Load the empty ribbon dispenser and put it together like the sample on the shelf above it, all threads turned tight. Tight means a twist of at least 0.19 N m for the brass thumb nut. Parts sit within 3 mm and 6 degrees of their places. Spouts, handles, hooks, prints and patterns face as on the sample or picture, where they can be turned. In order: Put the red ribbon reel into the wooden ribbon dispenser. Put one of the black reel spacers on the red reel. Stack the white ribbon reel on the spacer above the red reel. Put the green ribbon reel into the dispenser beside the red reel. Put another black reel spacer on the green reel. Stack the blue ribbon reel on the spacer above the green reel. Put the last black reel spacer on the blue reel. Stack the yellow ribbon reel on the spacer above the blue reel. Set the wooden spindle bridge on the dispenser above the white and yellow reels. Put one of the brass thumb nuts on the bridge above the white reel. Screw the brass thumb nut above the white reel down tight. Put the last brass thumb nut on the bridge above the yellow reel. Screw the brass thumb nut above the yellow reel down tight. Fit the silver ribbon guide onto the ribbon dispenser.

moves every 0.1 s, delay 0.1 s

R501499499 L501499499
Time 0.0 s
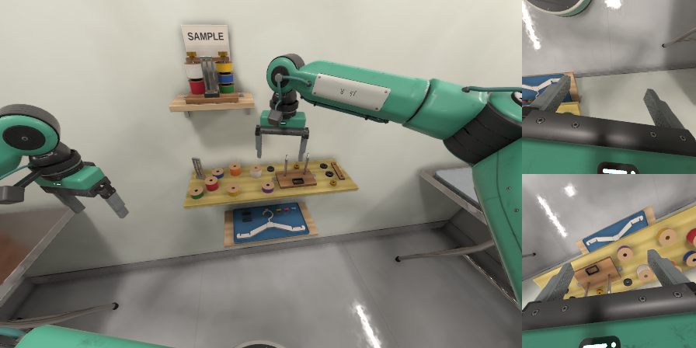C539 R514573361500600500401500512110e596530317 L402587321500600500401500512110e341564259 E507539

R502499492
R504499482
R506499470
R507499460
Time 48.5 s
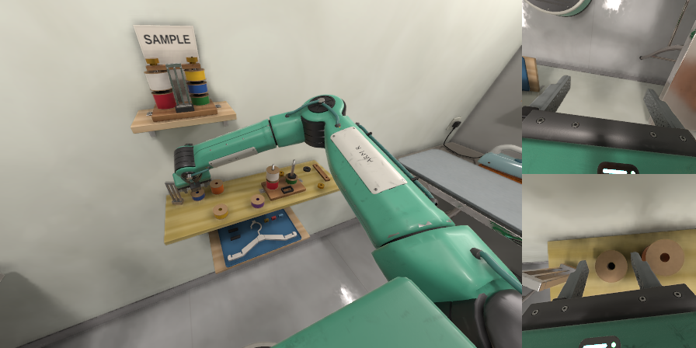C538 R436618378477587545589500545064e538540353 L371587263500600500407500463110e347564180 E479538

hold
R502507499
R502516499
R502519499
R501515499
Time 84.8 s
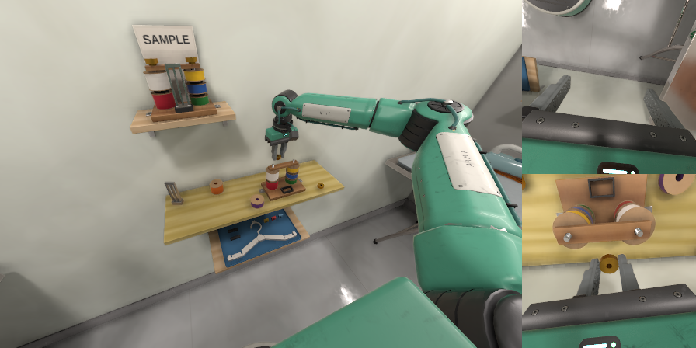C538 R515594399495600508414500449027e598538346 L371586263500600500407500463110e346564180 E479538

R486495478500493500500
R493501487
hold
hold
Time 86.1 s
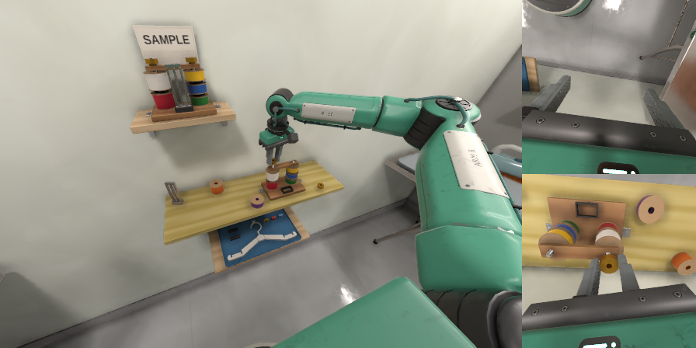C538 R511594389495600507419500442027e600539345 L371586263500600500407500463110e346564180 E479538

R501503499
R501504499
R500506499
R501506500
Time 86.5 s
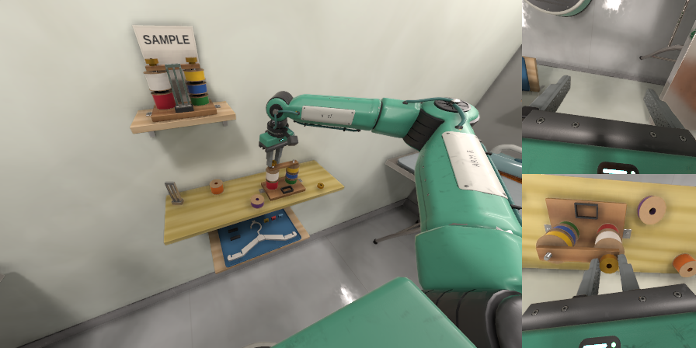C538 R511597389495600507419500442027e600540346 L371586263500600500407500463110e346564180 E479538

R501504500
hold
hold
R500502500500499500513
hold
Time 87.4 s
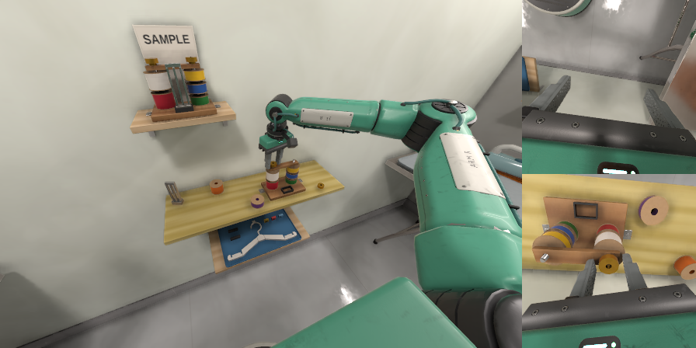C538 R511598389495600507419500441040e600540346 L371586263500600500407500463110e346564180 E479538

R501499498495500498500
R501500499495500497500e489496504
R501499499496500497500
hold
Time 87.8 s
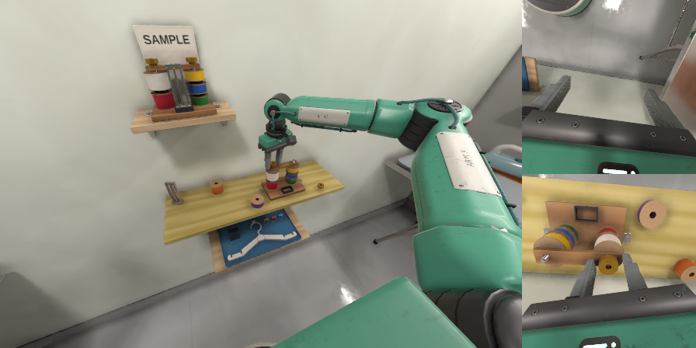C538 R511598389498600502419499441040e597540347 L371586263500600500407500463110e346564180 E479538

hold
hold
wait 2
R502500500
hold
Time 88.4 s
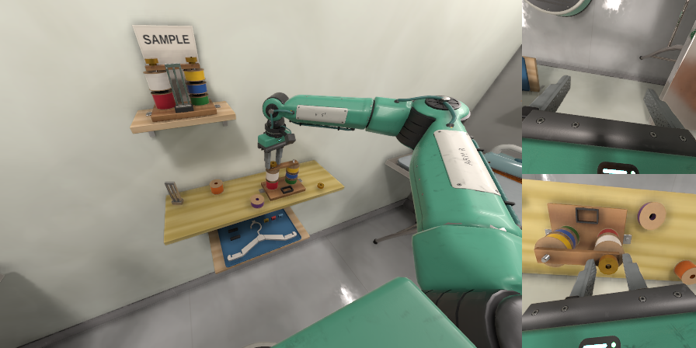C538 R511598388499600500419500441040e596539347 L371586263500600500407500463110e346564180 E479538

hold
hold
R501499499500500500482
hold
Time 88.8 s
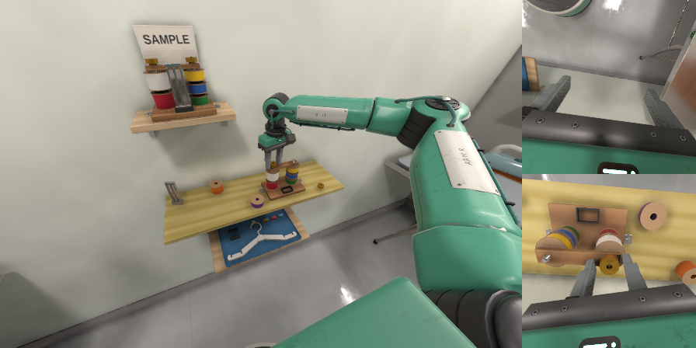C538 R512598389499600500419500441038e596539347 L371586263500600500407500463110e346564180 E479538

hold
hold
R501499499500512500500
R501499499500533500494
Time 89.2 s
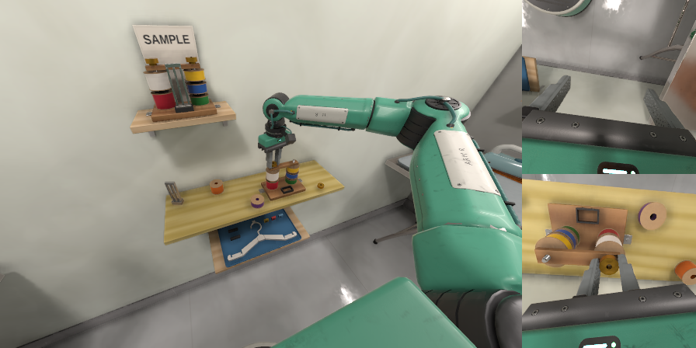C538 R512598389499600500415500447027e596539347 L371586263500600500407500463110e346564180 E479538

R501499499500548500500
R501499499499552500500e496493500
R501499499499553500500
R501499499499553500500
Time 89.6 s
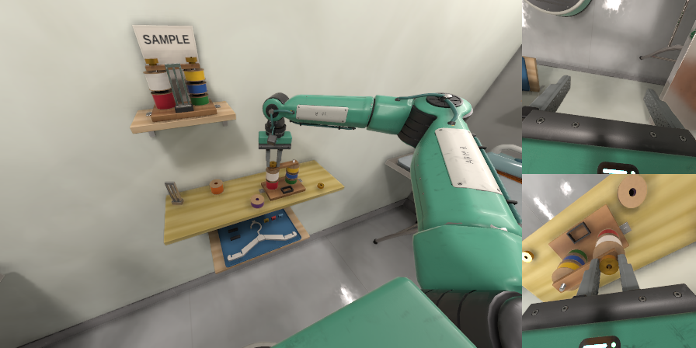C538 R512598389499600500400499508027e596537347 L371586263500600500407500463110e346564180 E479538

R502499499499554500500
R502499499499553499500e496493500
R502499499499553499500
R502500499500553499500
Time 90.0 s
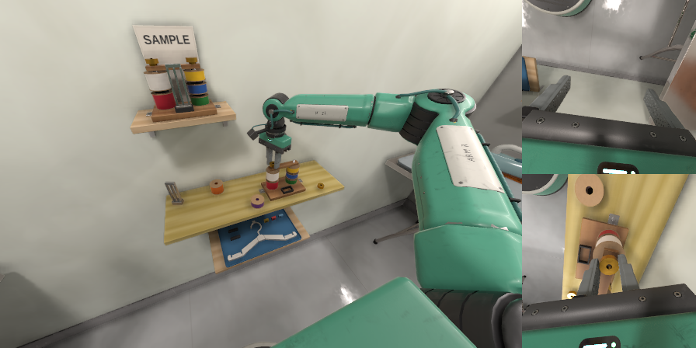C538 R512598389499600500444499583027e596535346 L371587263500600500407500463110e347565180 E479538

R502500499499553499500e496493499
R502500499499553500500
R502500499499553499500
R502500499499553499500e495492500
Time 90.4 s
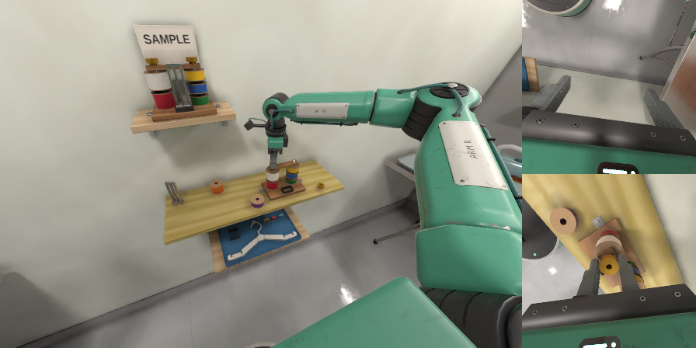C538 R512598389500600501520499598027e595532345 L371586263500600500407500463110e347564180 E479538

R502500498499553500500
R502500498499554500500
R502500498499554500500e495492499
R502500498499553500500
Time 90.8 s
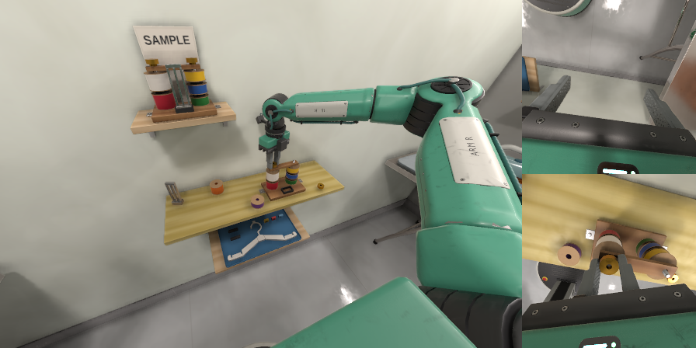C538 R512598389500600501584500554027e594528345 L371587263500600500407500463110e347565180 E479538

R502500498499553500500
R501500498499554500500
R501500498499553500500e494490498
R501500498499553501500
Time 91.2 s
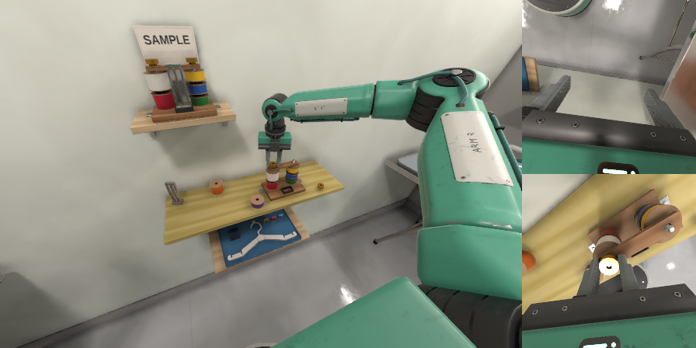C538 R512598389500600501599500488027e593526344 L371587263500600500407500463110e346565180 E479538

R501500498499554500500e498499500
R501500498499553500500
R501500498499553500500
R501500498499553500500
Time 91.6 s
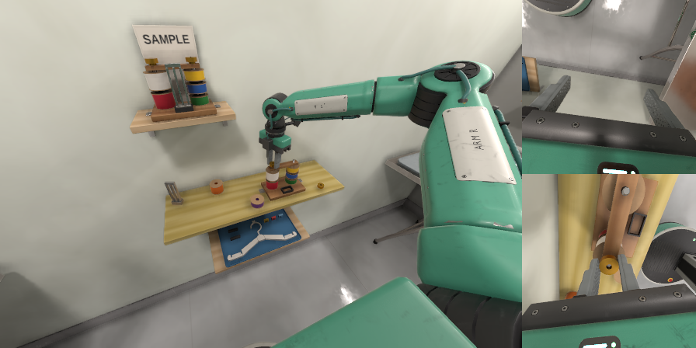C538 R512598389500600500554500416027e592522343 L371586263500600500407500463110e346564180 E479538

R501500498499553500500
R501500498499553500500
R501500498499541500500
R501500498499520500500
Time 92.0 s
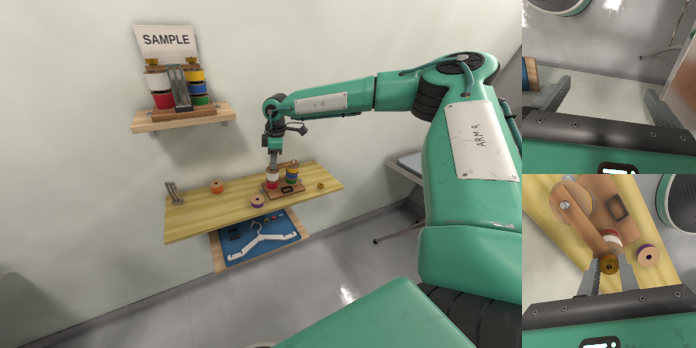C538 R512598389500600501484501401027e590519342 L371586263500600500407500463110e346564180 E479538

hold
hold
R501500499499500500510
hold
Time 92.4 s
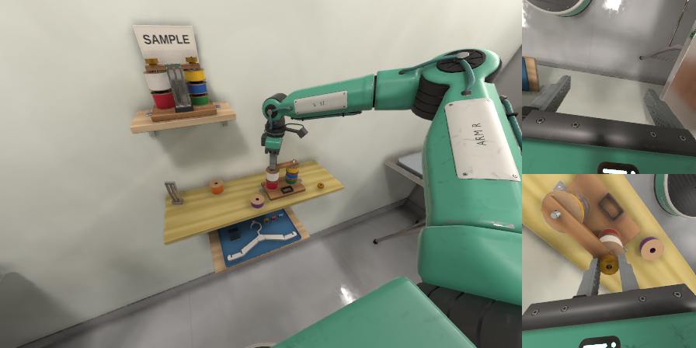C538 R512598389500600501479501402027e590519342 L371586263500600500407500463110e346564180 E479538

hold
hold
R501499499500496500500
R501499499500478500500
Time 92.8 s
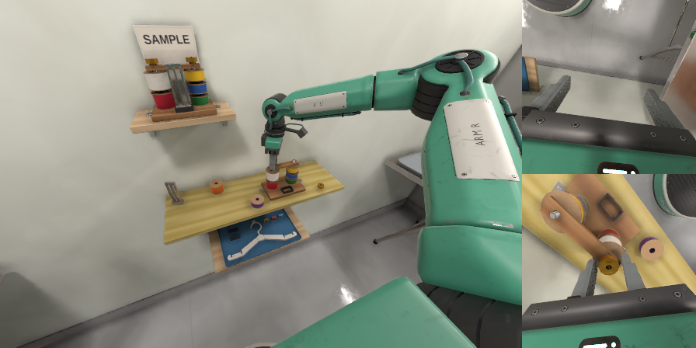C538 R512598389500600500480500402037e590519342 L371586263500600500407500463110e346564180 E479538

R501499499500459501500
R501499499500449501500
R501499500501447501500e502508503
R501499500501447500500
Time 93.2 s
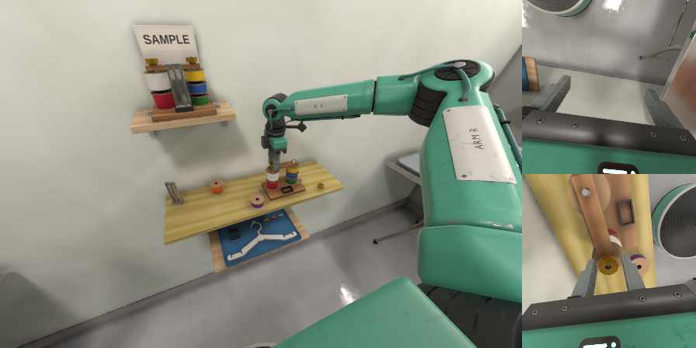C538 R512598389500600500547500412037e592523343 L371586263500600500407500463110e346564180 E479538

R501499499501447500500
R501500499500448500500
R501500499500448501500
R501499499500448501500e501508503
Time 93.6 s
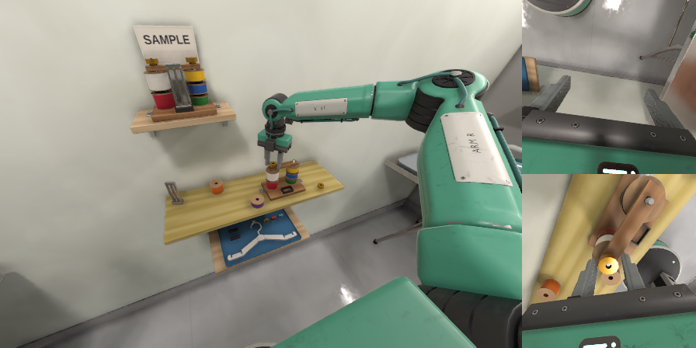C538 R512598389500600500596500471037e594528345 L371587263500600500407500463110e346564180 E479538

R501499499501447500500
R501499499501448500500
R501500499500447501500e501508502
R501499500500447501500
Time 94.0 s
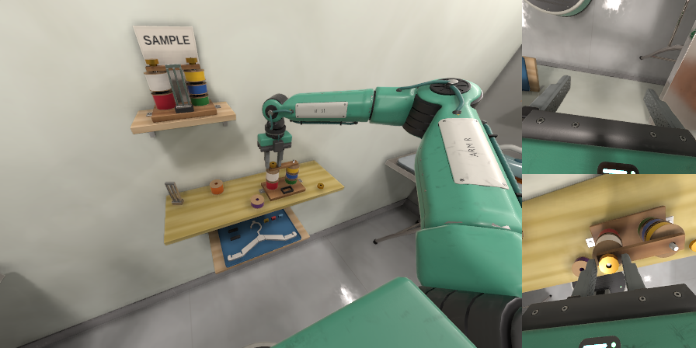C538 R512598388500600500588500548037e595531345 L371587263500600500407500463110e346565180 E479538

R501499500501448500500
R501499499501447500500
R501499499500447500500e500506502
R501500499500447500500
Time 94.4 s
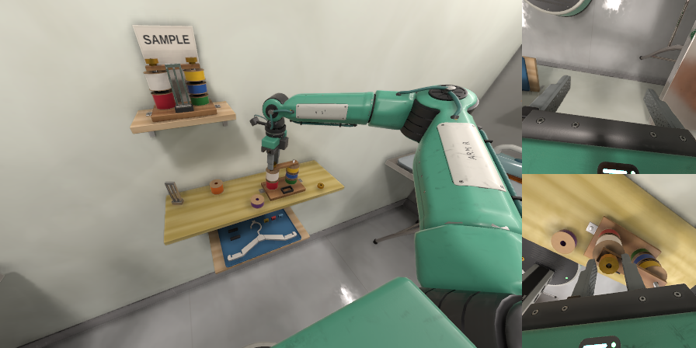C538 R512598389500600500528500596037e595534346 L371587263500600500407500463110e346564180 E479538

R500499499500448501500
R501499499500448501500e500504501
R502500500500447500500
R501499499501447500500
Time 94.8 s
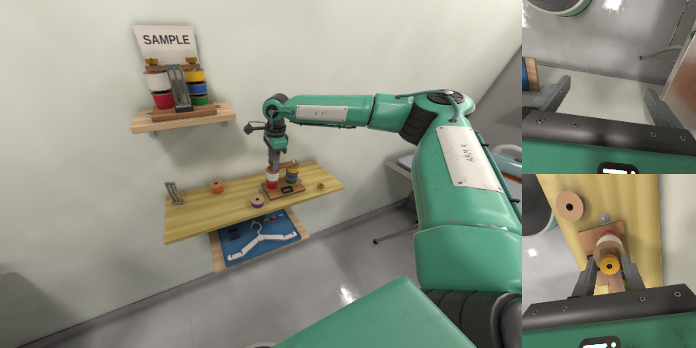C538 R512598389500600500461500592037e596536346 L371587263500600500407500463110e346564180 E479538

R501500499500448500500
R501499499500447501500e499505502
R501499500500448501500
R501499499501447500500
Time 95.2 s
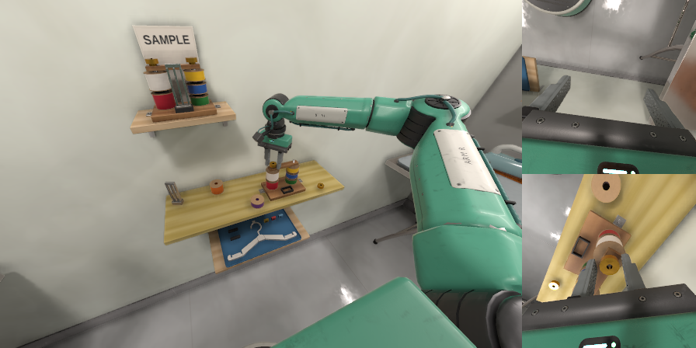C538 R512598389499600500404499528037e596539347 L371587263500600500407500463110e346565180 E479538

R501500499501448500500
R501499499500448500500e498502501
R501499500500451500500
R500499499500468500500
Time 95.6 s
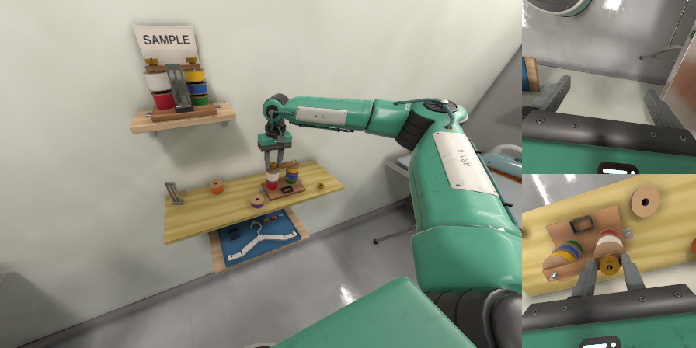C538 R512598389500600500411500454037e596540347 L371587263500600500407500463110e346564180 E479538

R501500499
hold
hold
R501498499500500500485
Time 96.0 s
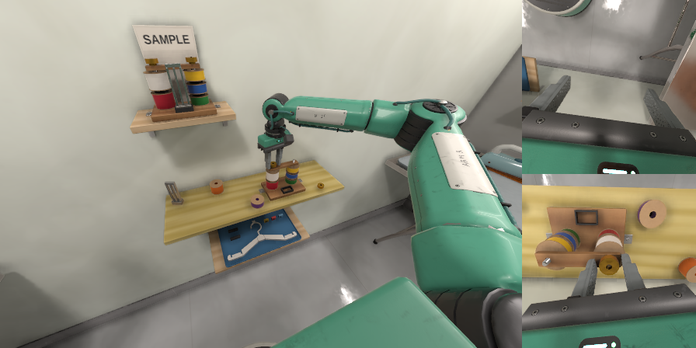C538 R512598389500600500416500446037e596541347 L371586263500600500407500463110e346564180 E479538

R501497499500504500500
R501497499500522500500
R501497499500541500500
R501497499500550500494e499494499
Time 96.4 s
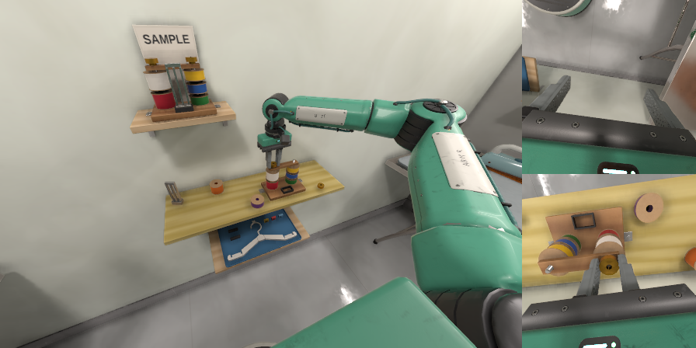C539 R512598388500600500403500474027e596540347 L371586263500600500407500463110e346564179 E479538

R501497499500552500500
R501497499500553500500
R502497499500553500500e498493499
R502497499500553500500
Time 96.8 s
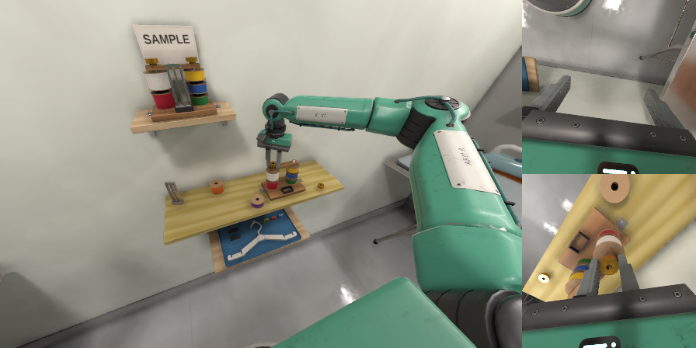C539 R512598388499600500409499541027e596539347 L371586263500600500407500463110e346564179 E479538

R502497499500553499500
R502497499499553500500
R502497499499552500500e497492499
R502497498499552499500
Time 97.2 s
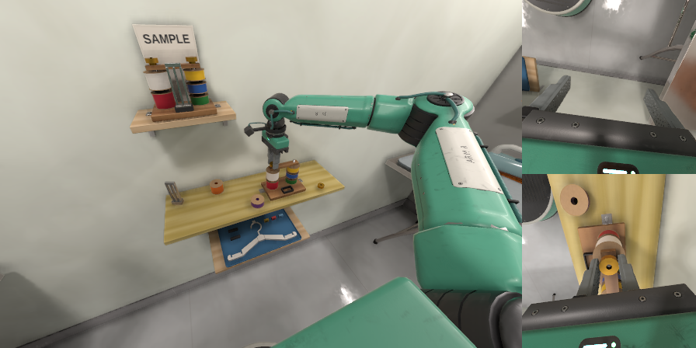C539 R512598388499600500465499594027e596537346 L371586263500600500407500463110e347564179 E479538

R502497498499553499500
R502497498499553499500
R502497498499553500500e497492499
R502497498499552500500
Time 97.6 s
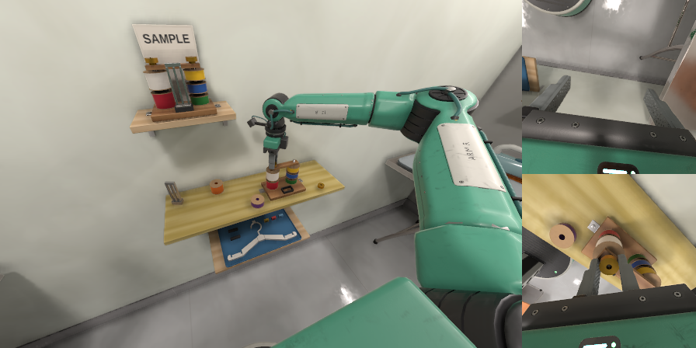C539 R512598388499600501550500586027e596533345 L371586263500600500407500463110e347564179 E479538

R502498498499552500500
R502498498499553500500e496492499
R502498498499553500500
R502498497499553500500
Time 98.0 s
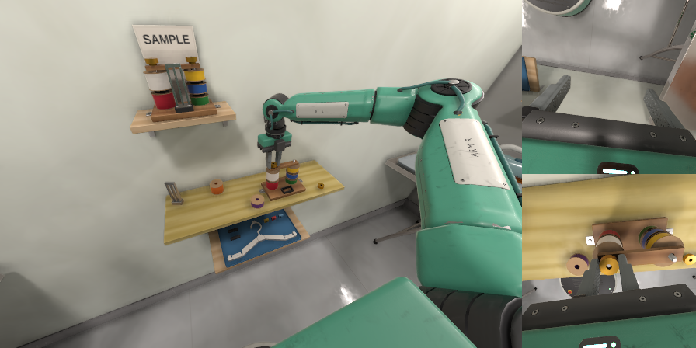C539 R512598389500600501597500526027e595530345 L371587263500600500407500463110e347565179 E479538

R502498497498552500500
R501498497498552500500e495492499
R501498497499553500500
R501498497499552500500
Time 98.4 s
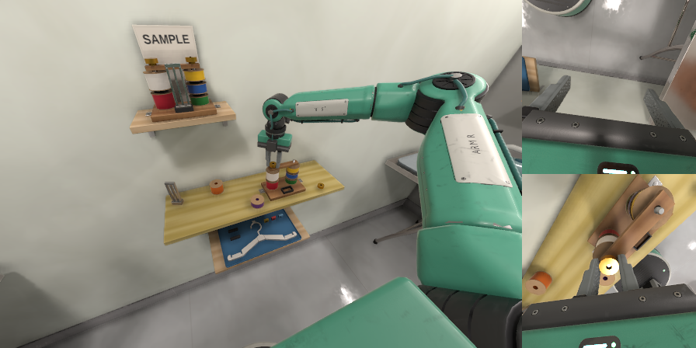C539 R512598389499600501586501450027e593526344 L371587263500600500407500463110e346565179 E479538

R501498497499552500500e494490498
R501498497499553500500
R501498498499552499500
R501498498499553500500
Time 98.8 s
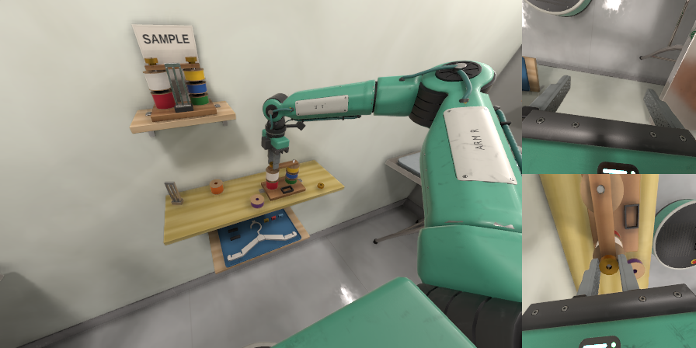C539 R512598389500600501527501404027e592522343 L371586263500600500407500463110e346564179 E479538

R501498498499550500500e492489498
R501498498499530500500
R501498498499511500500
hold
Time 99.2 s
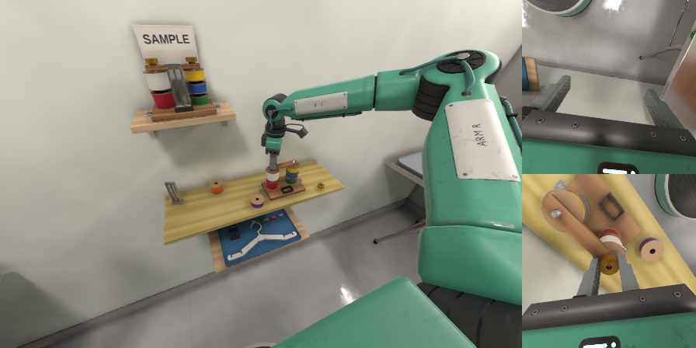C539 R512598389500600501479501402027e591519342 L371586263500600500407500463110e346564179 E479538

hold
R501498498499500500510
hold
hold
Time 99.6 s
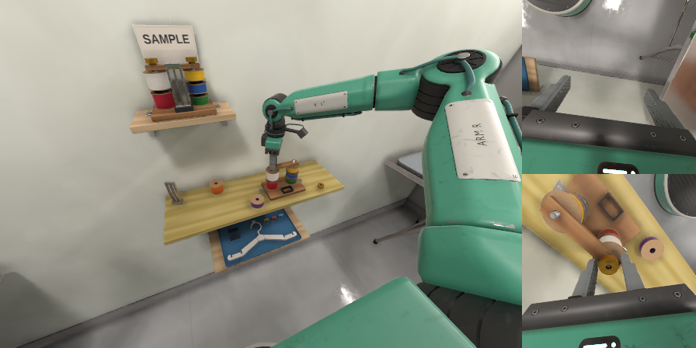C538 R512598388500600501479501402037e591519342 L371586263500600500407500463110e346564179 E479538

hold
R501500500500496500500
R501500499500478500500
R501499499500459500500
